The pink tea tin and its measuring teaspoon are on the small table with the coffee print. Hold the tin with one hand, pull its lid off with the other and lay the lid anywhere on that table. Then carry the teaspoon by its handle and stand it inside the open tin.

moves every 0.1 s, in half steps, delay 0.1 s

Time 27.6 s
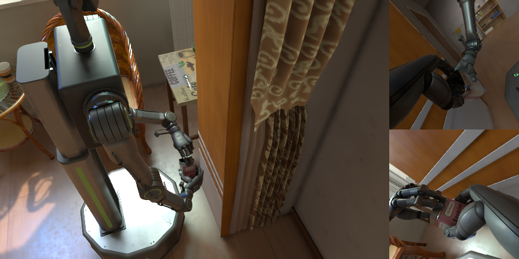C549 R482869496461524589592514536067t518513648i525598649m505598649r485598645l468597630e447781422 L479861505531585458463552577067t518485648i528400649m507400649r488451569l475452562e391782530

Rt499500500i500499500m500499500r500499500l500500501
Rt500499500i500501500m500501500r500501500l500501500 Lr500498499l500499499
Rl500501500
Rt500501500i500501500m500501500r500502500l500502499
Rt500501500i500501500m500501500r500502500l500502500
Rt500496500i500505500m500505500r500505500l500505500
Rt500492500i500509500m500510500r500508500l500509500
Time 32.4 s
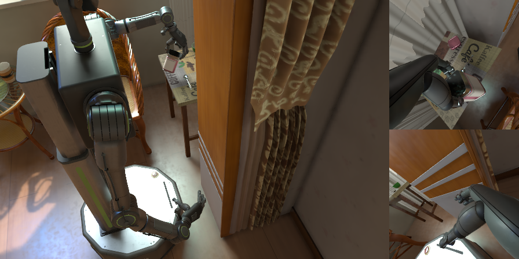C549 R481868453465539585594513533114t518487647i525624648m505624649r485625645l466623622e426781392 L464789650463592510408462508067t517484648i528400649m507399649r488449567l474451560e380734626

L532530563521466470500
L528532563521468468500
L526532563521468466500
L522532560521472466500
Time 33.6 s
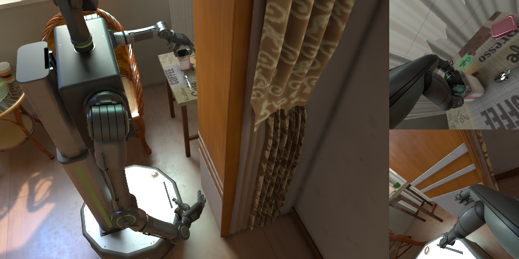C549 R481868453465539585594513533114t518487647i525624648m505624649r485625645l466623622e426781392 L474807672492597524405500470067t517484648i528400649m507400649r488449567l474451560e377744618

L496500498502500500500
hold
hold
Lt503467493i499517499m500517497
L498500498t501488499i500506500m500506499
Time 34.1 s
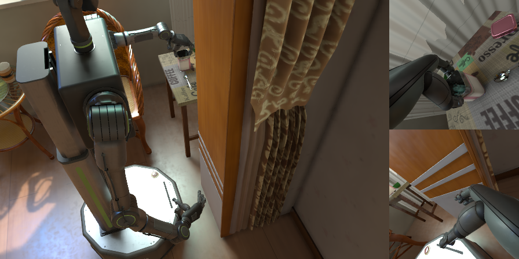C549 R481868453465539585594513533114t518487647i525624648m505624649r485625645l466623622e426781392 L474807672492597524405500470068t517485648i528399649m507399649r488449567l474451560e377745618

Lt500501500i500499500m500499500
hold
Li500499500
Lt500500499m500499500
Lt500502500i500497500m500497500
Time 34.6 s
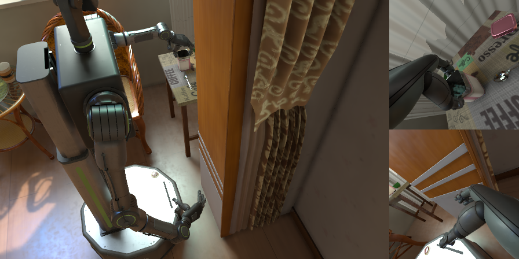C549 R481868453465539585594513533114t518487647i525624648m505624649r485625645l466623622e426781392 L474808672492597524405500470072t517487648i528397649m507397649r488449567l474451560e377745617

Lt500507500i500493500m500493500r500502503l500502502
Lt501511500i500490500m500491500r500503504l500501504
Lt501507500i500494500m500494500r500502508l501503505
L500494498i500498500m500498500r500501506l501501506
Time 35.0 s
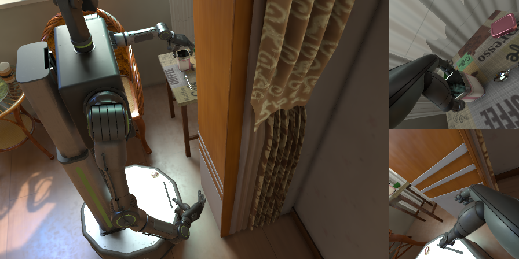C549 R481868453465539585594513533114t518487647i525624648m505624649r485625645l466623622e426781392 L474808672492597524405500470088t518495648i528389649m507389649r488451570l474452563e377745617

L500484500t500503500i500497500m500497500r500501505
L500468500t500504500r500501503l500500504
L498450500i500498500m500498500r500500502
L498440498i500501500m500501500r500500502l500500502
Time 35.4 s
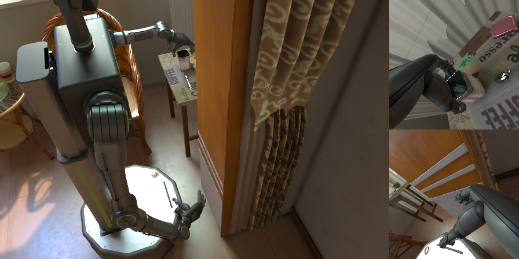C549 R481868453465539585594513533114t518487647i525624648m505624649r485625645l466623622e426781392 L474805672492597524405500470096t518499648i528385649m508386649r489452576l474453569e376744618

L498442496i500502500r500500502
L498452496i500502500m500502500
L498470496i500502500l501500501
hold
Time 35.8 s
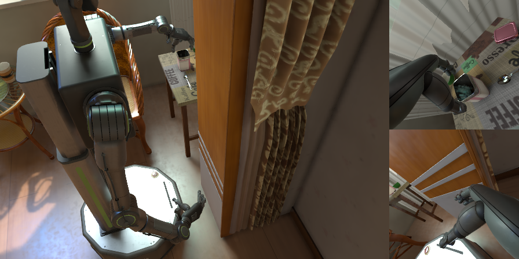C549 R481868453465539585594513533114t518487647i525624648m505624649r485625645l466623622e426781392 L474797672492597525405500470095t518500648i528388649m508388649r489452578l474453570e374739622

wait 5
L500496498
hold
hold
L498496498i500499500m500501500
Lt500503500i497496500m499516497
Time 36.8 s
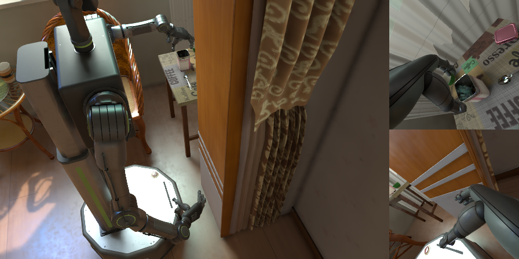C549 R481868453465539585594513533114t518487647i525624648m505624649r485625645l466623622e426781392 L474796672492597524405500470094t518500648i528388649m507388649r489452579l475453571e374738622

Lt500507501i494492500m498546477
Lt500511500i492490499m499554455
Lt500509499i493492498m501538449
Lm502516467
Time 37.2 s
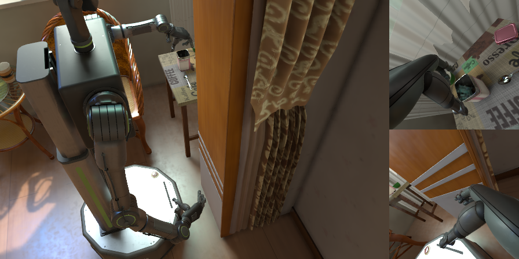C549 R481868453465539585594513533114t518487647i525624648m505624649r485625645l466623622e426781392 L474796672492597524405500470082t518509648i521378649m506440616r489452579l475453571e374738622

hold
Lm500502492
hold
L503496492t500497501i500503500m500500496
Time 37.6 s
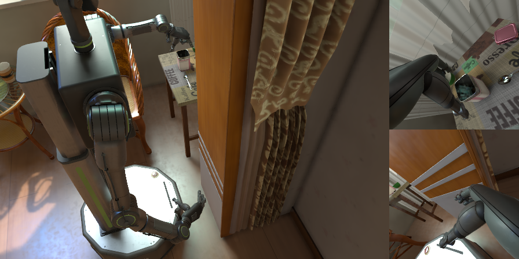C549 R481868453465539585594513533114t518487647i525624648m505624649r485625645l466623622e426781392 L474796672492597524405500470081t518513647i518380649m507448591r489452579l475453571e374738622

L508492483t500493501i500507500
L515490469500502502500t500490501i500509500
L520486458t500489500i500507499
L526488444500504504500t500490500i500507499
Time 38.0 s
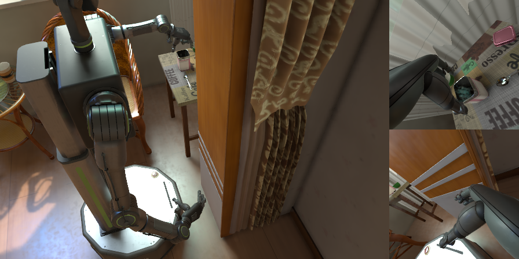C549 R481868453465539585594513533114t518487647i525624648m505624649r485625645l466623622e426781392 L475795669492597524405500470068t518504648i518389650m507448589r489452579l475453571e374738622

L531490431t500490500i500508500
L532500423t500490500i500510496
L528514418t500490496i499511490
L522530422t500489489i500510485
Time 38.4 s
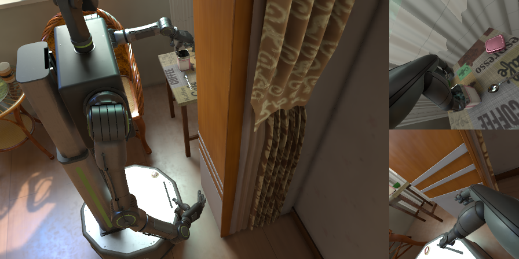C549 R481868453465539585594513533114t518487647i525624648m505624649r485625645l466623622e426781392 L480794658491597524404498471049t518492648i518401647m507448589r489452579l475453571e377743619

L517544427t500490484i501509484
L513554431500500498500t501493487i502509490
L509560433t501494490i502509496
L507562434500500496500t501494495i500503499
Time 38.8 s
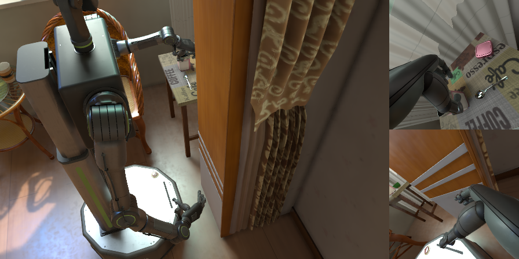C549 R481868453465539585594513533114t518487647i525624648m505624649r485625645l466623622e426781392 L483802647491597524404499471030t519479632i519414630m507448589r489452579l475453571e380753610

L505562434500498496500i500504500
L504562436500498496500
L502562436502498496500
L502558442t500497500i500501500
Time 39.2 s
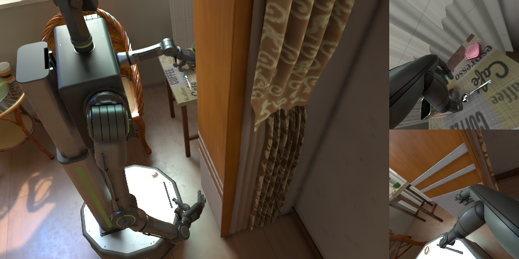C549 R481868453465539585594513533114t518487647i525624648m505624649r485625645l466623622e426781392 L484812636493597524404501471023t519474628i520419630m507448589r489452579l475453571e381763598

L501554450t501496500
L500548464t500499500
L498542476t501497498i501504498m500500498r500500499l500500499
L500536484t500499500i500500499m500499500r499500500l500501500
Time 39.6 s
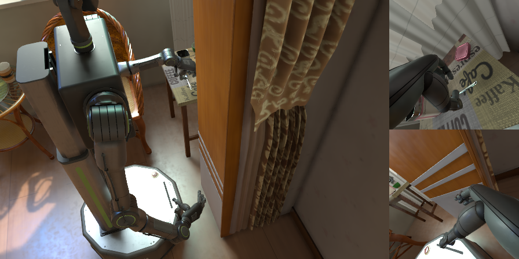C549 R481868453465539585594513533114t518487647i525624648m505624649r485625645l466623622e426781392 L485822629494597525405502470020t520471628i520419630m507448589r489452579l475453571e381770587

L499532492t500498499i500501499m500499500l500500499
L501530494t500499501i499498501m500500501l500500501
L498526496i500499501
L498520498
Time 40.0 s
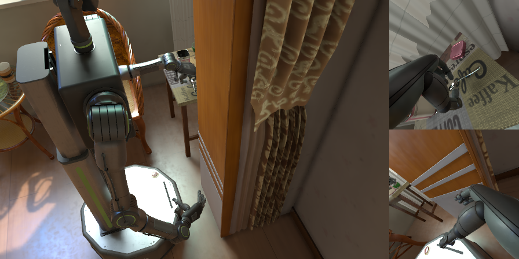C549 R481868453465539585594513533114t518487647i525624648m505624649r485625645l466623622e426781392 L485827627494597525405501470018t520469628i520420629m507448588r488452578l475454571e382772583

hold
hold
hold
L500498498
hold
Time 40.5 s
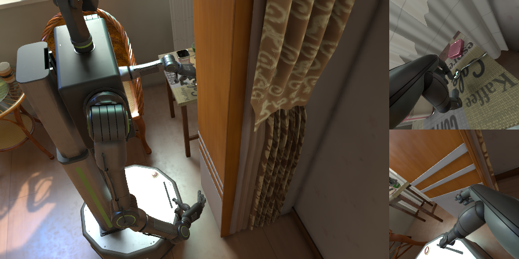C549 R481868453465539585594513533114t518487647i525624648m505624649r485625645l466623622e426781392 L485830627494597525404502470018t520469628i520419630m507448588r488452579l474454571e382772582

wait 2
L510494485500502498500
L521490470500504498500
L539488448500508498500
L553490433500510500500
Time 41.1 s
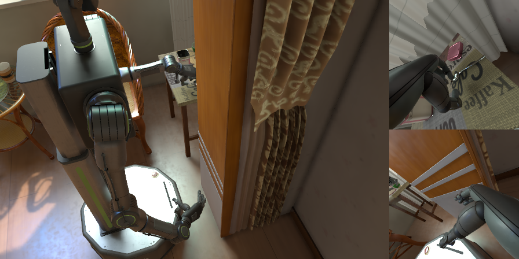C549 R481868453465539585594513533114t518487647i525624648m505624649r485625645l466623622e426781392 L487829624495597525404502472018t520469628i520419630m507448588r488452579l474454571e383773581

L558496425500512500500
L556500427502512500500
L544504440502510500500
L533506453
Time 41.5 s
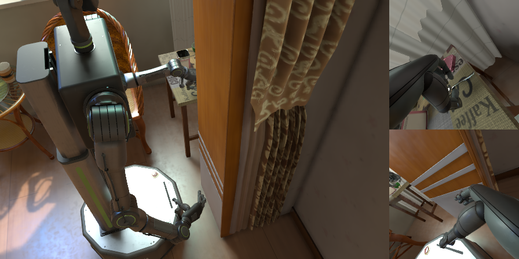C549 R481868453465539585594513533114t518487647i525624648m505624649r485625645l466623622e426781392 L496829613496597526403502478018t520469628i520419630m507448588r488452579l474454571e390776573

L519504472500504500500
hold
hold
hold
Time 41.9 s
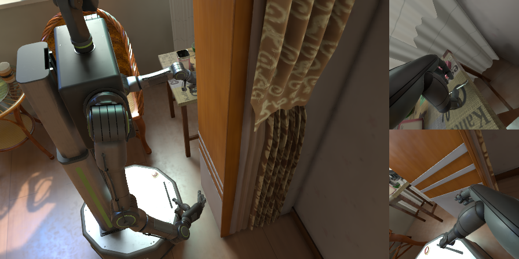C549 R481868453465539585594513533114t518487647i525624648m505624649r485625645l466623622e426781392 L499830608497596526402502480018t520469628i520419630m507448588r488452579l474454571e394778568

hold
hold
hold
L498500500
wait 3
Lt500498500i500502500
L498502500t500495500i500505500
L498506500t501494498i501506498m500500499r501500499l500500499
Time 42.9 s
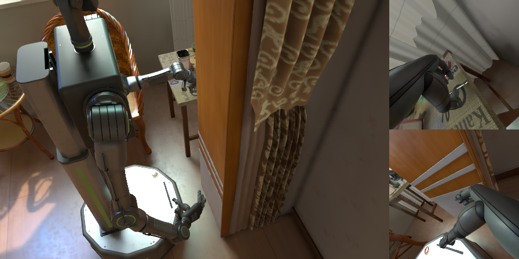C549 R481868453465539585594513533114t518487647i525624648m505624649r485625645l466623622e426781392 L499830609497596526402502480017t520469628i520419630m507448588r488452579l474454571e394778568

L498512502498500500500t501500500i500501500m499500500r501500500
L498514502t501500500i500501500m500500501
L498512502t500495498i501508498m500500498r500500498l501500499
L500510500t499500500i500501500m501500500r499500500l501500500
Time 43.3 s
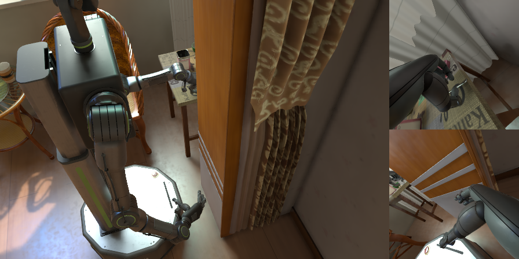C549 R481868453465539585594513533114t518487647i525624648m505624649r485625645l466623622e426781392 L499832609497597526402502480012t521465628i521423629m507448588r489452578l474454571e394778568

L500508498t500501500
L500510498t500502501m500500502r500500501l500500501
L498510498
L498510500
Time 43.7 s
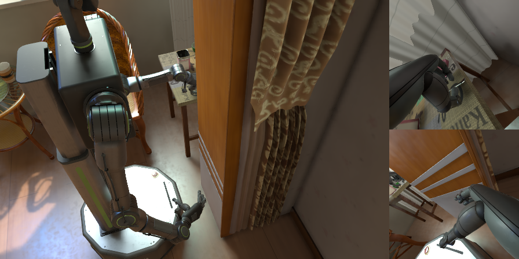C549 R481868453465539585594513533114t518487647i525624648m505624649r485625645l466623622e426781392 L499834609497597525402502480010t521464628i521425629m508448588r488452578l475454571e394778567

L498508500
L498508500
L500508498
hold
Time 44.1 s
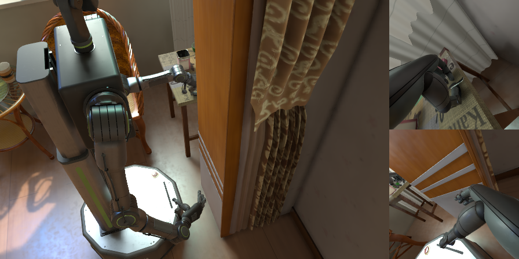C549 R481868453465539585594513533114t518487647i525624648m505624649r485625645l466623622e426781392 L499835609497597525402502480010t521464628i521424629m508448589r488452578l475454571e394778567

L498498500
L498498500
Lt500501501i500500501
hold
Li500499501
hold
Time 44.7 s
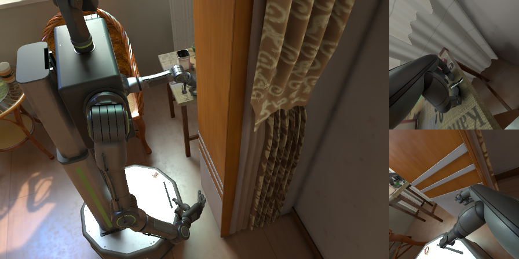C549 R481868453465539585594513533114t518487647i525624648m505624649r485625645l466623622e426781392 L499836609497597525402502480010t520464628i521424630m508448589r488452578l475454571e394778567

Li499500500
Lt500496500i500504500
Lt500495500i500505500
hold
Li500505500
Lt500499500i500505500
Lt500498500i501505500
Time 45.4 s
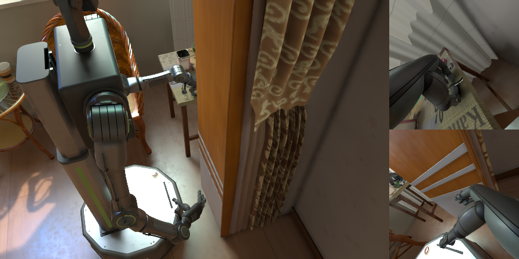C549 R481868453465539585594513533114t518487647i525624648m505624649r485625645l466623622e426781392 L499836609497597525402502480003t521460628i521429629m508448589r488452578l475454571e394778567

Lt500497500i501505500
L498502498t500496500i500505500
Lt500496500
L498500500t500499500i500500501
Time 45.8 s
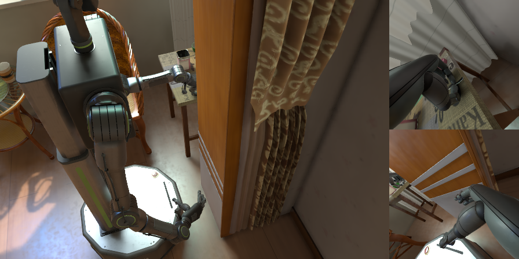C549 R481868453465539585594513533114t518487647i525624648m505624649r485625645l466623622e426781392 L499836609497597525402502480000t521457628i522435629m508448589r488452578l475454571e394778567

L498500500t500499499i500502499m500500499l500500499
Lt501497498i501503498m500500496r500500497l501500497
Lr500500496
Li501504498m500500496l501499497
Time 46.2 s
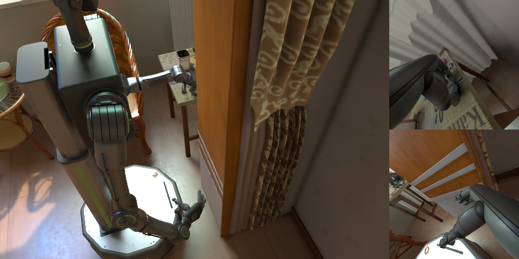C549 R481868453465539585594513533114t518487647i525624648m505624649r485625645l466623622e426781392 L499836609497597525402502480000t520456628i522435629m508448587r488452578l475454570e394778567

Lm500500496r500500496l501499497
Lm500500496
Lm500500496r500500497l500500497
Lm500500496r500499497l500500497
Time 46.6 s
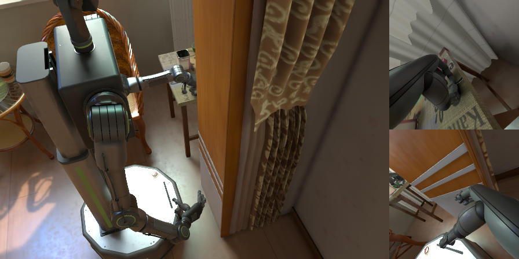C549 R481868453465539585594513533114t518487647i525624648m505624649r485625645l466623622e426781392 L499836609497597525402502480000t521456628i523435629m508448582r489452573l475453566e394778567

L498494500
L498482500m500499497r499499498l500499498
L500468500498500498500i500503499r499498499
L500460504495502491500t500498499m500499501l500499500
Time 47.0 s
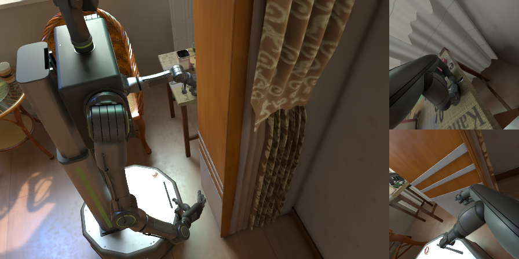C549 R481868453465539585594513533114t518487647i525624648m505624649r485625645l466623622e426781392 L499835609497597525402502480000t521456628i523436629m508448578r488452570l475452563e394778567

L499460508489502485500i500502499m500500503r500499501l500500502
L496462516484504474500r500500502
L494460521477502468500m500500502
L489454529474502461500
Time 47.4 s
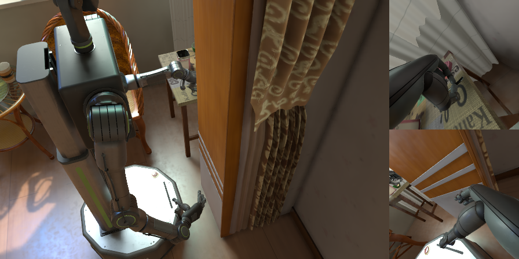C549 R481868453465539585594513533114t518487647i525624648m505624649r485625645l466623622e426781392 L499829610504598521402508481000t521456628i522436629m508448579r488450570l474452564e391777571

L487446533470500459500
L486438535470496459500
L486432535470494459500t500497499i501503499
L487428533470492459500m500500499r500500499l501500499
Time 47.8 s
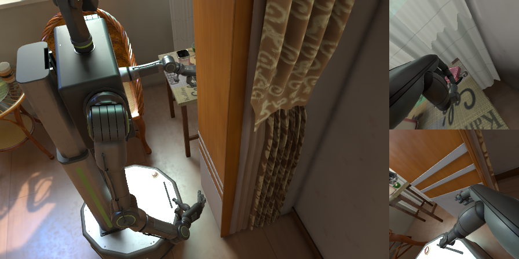C549 R481868453465539585594513533114t518487647i525624648m505624649r485625645l466623622e426781392 L499821614525597506406526479000t521456628i522436629m508447580r488450571l474452564e380772582

L487426533470490459500i501504498m500500498r500500498
L486426535470488459500t500496499r500499498l501499498
L486426539470486461500m500500498r500499498
L488426541470482461500
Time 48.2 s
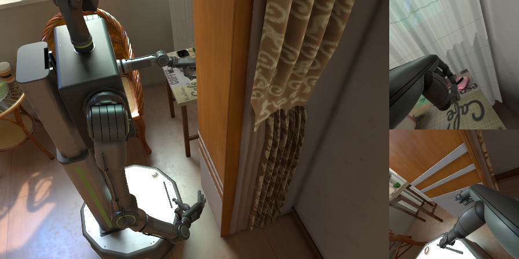C549 R481868453465539585594513533114t518487647i525624648m505624649r485625645l466623622e426781392 L498809619546588491415541468000t521456628i523436630m508447578r488450570l475452563e371766591

L487430545470480463500
L487434549472476463500
L485438553471474465500
L482442557471472467500
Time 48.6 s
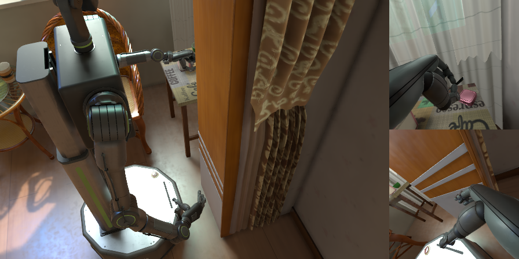C549 R481868453465539585594513533114t518487647i525624648m505624649r485625645l466623622e426781392 L497797626565574483429551452000t521456628i523436630m508447577r488450569l475451562e365761596

L482442559471472469500
L482446561473470471500
L482446562473468471500
L482450564473466471500
